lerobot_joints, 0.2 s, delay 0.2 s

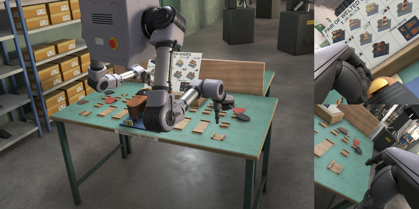R joints -38 15 135 10 -51 0, 307 -288 220, 15 0 -99, 97 18 15, 71, tips 16 -12 123, 26 105 125, 5 44 74, -11 40 66, -27 38 59. L joints 0 16 89 -3 -40 24, 531 411 169, 25 7 -97, -93 -26 -26, 0, tips 21 -44 80, 20 -47 124, 5 -44 75, -11 -40 66, -27 -38 60. Torso joints 662. Base. Camera -795 -938 837, 66 64 -40, 67 -74 -7
{"right_j1.pos": -37.7, "right_j2.pos": 14.6, "right_j3.pos": 135.0, "right_j4.pos": 10.0, "right_j5.pos": -50.5, "right_j6.pos": -0.2, "right_grip.pos": 74, "right_thumb_x.pos": 15.6, "right_thumb_y.pos": -12.1, "right_thumb_z.pos": 122.7, "right_index_x.pos": 25.8, "right_index_y.pos": 104.6, "right_index_z.pos": 124.7, "right_middle_x.pos": 5.0, "right_middle_y.pos": 43.7, "right_middle_z.pos": 73.8, "right_ring_x.pos": -11.3, "right_ring_y.pos": 40.2, "right_ring_z.pos": 65.6, "right_little_x.pos": -27.0, "right_little_y.pos": 37.6, "right_little_z.pos": 59.1, "left_j1.pos": 0.4, "left_j2.pos": 15.8, "left_j3.pos": 89.0, "left_j4.pos": -3.1, "left_j5.pos": -40.0, "left_j6.pos": 24.4, "left_grip.pos": 0, "left_thumb_x.pos": 21.1, "left_thumb_y.pos": -44.2, "left_thumb_z.pos": 80.4, "left_index_x.pos": 20.4, "left_index_y.pos": -46.9, "left_index_z.pos": 124.5, "left_middle_x.pos": 5.0, "left_middle_y.pos": -43.8, "left_middle_z.pos": 74.6, "left_ring_x.pos": -11.3, "left_ring_y.pos": -40.0, "left_ring_z.pos": 65.8, "left_little_x.pos": -27.0, "left_little_y.pos": -37.7, "left_little_z.pos": 59.8, "t1.pos": 662.5, "forward.pos": 0.0, "left.pos": 0.0, "turn_left.pos": 0.0}

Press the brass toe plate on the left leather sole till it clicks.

{"right_j1.pos": -37.7, "right_j2.pos": 14.6, "right_j3.pos": 135.0, "right_j4.pos": 10.0, "right_j5.pos": -50.5, "right_j6.pos": -0.2, "right_grip.pos": 74, "right_thumb_x.pos": 15.7, "right_thumb_y.pos": -12.1, "right_thumb_z.pos": 122.7, "right_index_x.pos": 25.8, "right_index_y.pos": 104.5, "right_index_z.pos": 124.8, "right_middle_x.pos": 5.0, "right_middle_y.pos": 43.7, "right_middle_z.pos": 74.0, "right_ring_x.pos": -11.4, "right_ring_y.pos": 40.2, "right_ring_z.pos": 65.8, "right_little_x.pos": -27.1, "right_little_y.pos": 37.4, "right_little_z.pos": 59.1, "left_j1.pos": 0.7, "left_j2.pos": 15.1, "left_j3.pos": 85.8, "left_j4.pos": -3.9, "left_j5.pos": -37.1, "left_j6.pos": 24.6, "left_grip.pos": 0, "left_thumb_x.pos": 21.5, "left_thumb_y.pos": -43.9, "left_thumb_z.pos": 79.9, "left_index_x.pos": 20.2, "left_index_y.pos": -47.1, "left_index_z.pos": 124.8, "left_middle_x.pos": 5.0, "left_middle_y.pos": -43.8, "left_middle_z.pos": 74.5, "left_ring_x.pos": -11.2, "left_ring_y.pos": -40.1, "left_ring_z.pos": 65.6, "left_little_x.pos": -27.0, "left_little_y.pos": -37.7, "left_little_z.pos": 59.7, "t1.pos": 662.5, "forward.pos": 0.0, "left.pos": 0.1, "turn_left.pos": 0.0}
